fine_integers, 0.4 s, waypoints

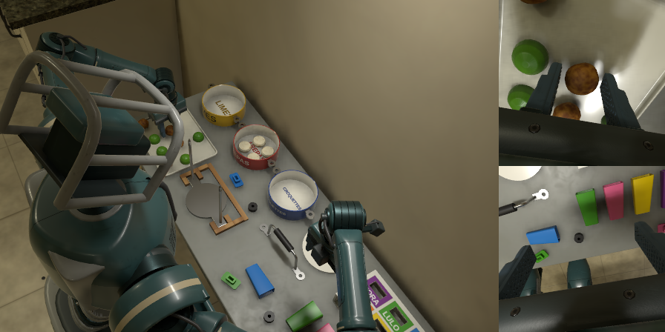R 401 -239 247, 1 0 -100, -2 -100 0, 110. L 351 466 25, 0 0 -100, 99 10 0, 44. Base. Camera -15 -524 1214, 34 50 -80, 85 -52 4
40120,-23901,24665,31373,-392,83,11000,35146,46605,2514,21005,23315,18,4423,0,0,0

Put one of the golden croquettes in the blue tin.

40122,-23903,24664,31374,-393,82,11000,35211,46623,2135,20997,23314,24,4423,-2,1,0
